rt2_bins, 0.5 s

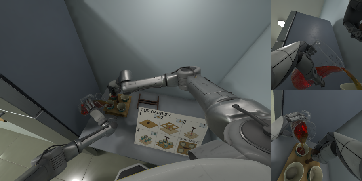R 667 -18 197, 0 0 -100, 69 72 0, 6, tips 16 37 135, 25 55 135, 6 63 137, -12 63 132. L 659 149 154, 96 19 -19, -9 -43 -90, 104, tips 9 10 133, 25 -113 133, 6 -111 136, -11 -111 132. Base. Head -17 49. Camera 133 -23 825, 63 -19 -75, -29 -96 0

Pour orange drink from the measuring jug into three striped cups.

0 128 128 128 128 128 128 255 128 125 129 128 129 128 128 128 128 128 128 128 128 128 129 131 128 128 33 128 128 128 128 128 128 128 128 128 128 128 128 128 128 128 128 128
